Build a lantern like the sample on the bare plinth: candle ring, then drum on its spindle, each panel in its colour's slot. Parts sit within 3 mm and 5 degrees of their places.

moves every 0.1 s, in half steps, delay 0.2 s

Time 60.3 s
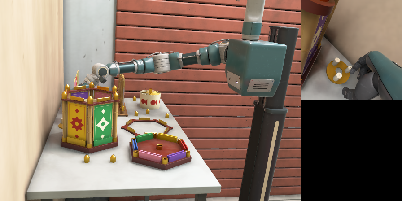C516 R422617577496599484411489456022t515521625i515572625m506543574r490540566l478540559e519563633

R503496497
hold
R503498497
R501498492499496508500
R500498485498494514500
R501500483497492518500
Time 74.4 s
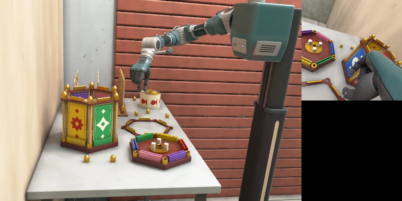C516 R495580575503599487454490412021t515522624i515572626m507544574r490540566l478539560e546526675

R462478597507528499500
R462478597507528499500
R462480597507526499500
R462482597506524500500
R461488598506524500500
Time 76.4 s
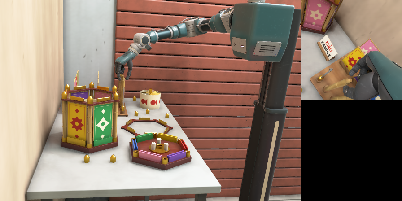C516 R470587632499600500416499446012t515527624i515565626m507544574r490540566l478539560e559518685

Rt500504500i501493500
R503502497t500504500i501493499
Rt500504499i501494498m500500499
Rt501511496i502489495m500500497r500500497l501501498
R503498499t502518494i503484493
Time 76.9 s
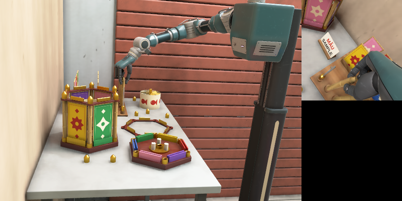C516 R470590632499600500416499446006t515530625i516557626m507544574r490540566l478539560e559519685

R503494499t502518494i503483493m500500497r500500497l501501497
R503488499m500500497r500500497
R503480497m500500497r500500497l500500498
R503464497t503517495m500500497r500500497l500500498
R507446494t504517495m500500497r500500497l500500498
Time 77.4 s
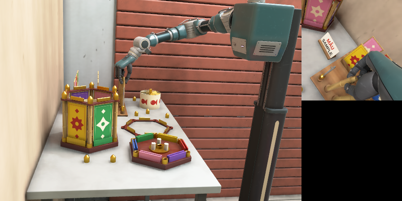C516 R470588632499600500416499446004t514532624i518556626m507544569r490540562l479540556e559518685

R527432483500496500500
R548426468500492500500m500500497r500501497l500501498
R561430448500490500500
R565442428500488500500t504517494m500500497l500501498
R560458410501486498500
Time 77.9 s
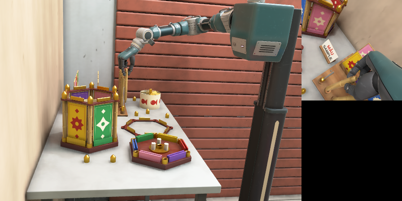C516 R478572627499600500418499442003t514532624i518556626m507544565r490541558l478541553e564512689

R551466400501486498500t505517494m500501498r500501499l500501498
R543476392501486498500e462512482
R538480390500486500500e451514473
R532484388498486499500t504516495r499502499
R530488387498486499500
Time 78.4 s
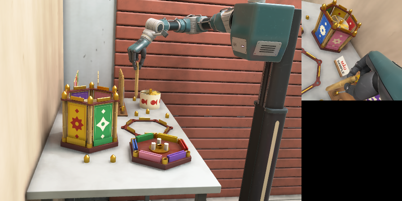C516 R489565605499600500425500434004t515532624i518557626m507545563r490542556l478542551e557514685

R528490386500486500500
R527492385500484500500
R527494383500484500500
R527496385500484500500e431520426
R527496385500484500500e434516420
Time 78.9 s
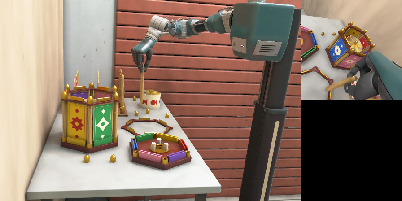C516 R497562573500600500436500423004t516532624i518557626m507545562r490543556l478542550e540522670

R527496385500486500500e439516418
R528500386500486500500
R528500386499484502500
R530504387499484502500
R532504388498486499500t505517495
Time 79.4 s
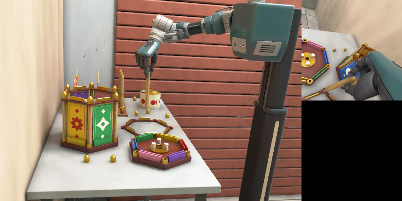C516 R504562545500600500447500415004t516532624i518557626m507545562r489543556l478542550e524526647

R534506388498486499500
R536508389499486502500e476506397
R536510389499486502500e482504399
R536514389499486502500e491506398
R537522392498486499500e499510400
